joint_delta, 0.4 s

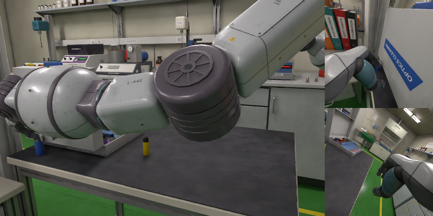R joints 22 43 -35 142 15 -66 34, 489 -71 208, 31 15 -94, 83 44 35, 46, tips 21 25 153, 30 91 155, 6 91 155. L joints 20 54 6 64 91 -49 3, 666 721 109, 31 -58 -75, -88 -47 0, 50, tips 21 -23 153, 30 -93 155, 6 -94 155. Torso joints 552. Base. Camera -189 880 377, 78 -57 -25, -59 -80 -3

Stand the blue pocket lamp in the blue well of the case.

R499501501500502502500499t500500500i500500500m500500500 L697456435292483458386500t500500500i500500500m500500500 B500500500
